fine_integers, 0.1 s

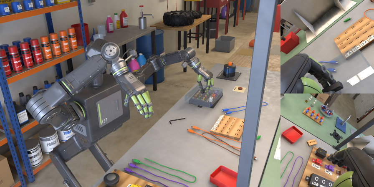R 420 -142 1184, 0 0 -100, 100 0 0, 96, tips 15 -12 123, 21 106 124, 4 106 125, -13 107 122, -28 104 102. L 340 508 985, 4 0 -100, -99 -17 -3, 7, tips 15 -32 125, 25 -53 126, 6 -55 125, -10 -43 56, -22 -42 51. Base. Camera 1031 -796 1676, -61 67 -44, 76 65 -5
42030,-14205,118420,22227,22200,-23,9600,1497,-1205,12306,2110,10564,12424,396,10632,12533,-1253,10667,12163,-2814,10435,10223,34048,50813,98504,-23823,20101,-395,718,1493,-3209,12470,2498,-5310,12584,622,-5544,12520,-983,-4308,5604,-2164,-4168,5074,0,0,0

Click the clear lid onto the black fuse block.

42011,-14206,118464,22219,22197,-24,9600,1492,-1200,12307,2112,10562,12425,393,10631,12533,-1256,10666,12164,-2816,10434,10224,31921,55813,98447,-23808,20090,-355,0,1759,-4764,11979,2214,-4394,12217,568,-4970,12256,-1001,-4294,5583,-2113,-4118,5157,0,0,-1
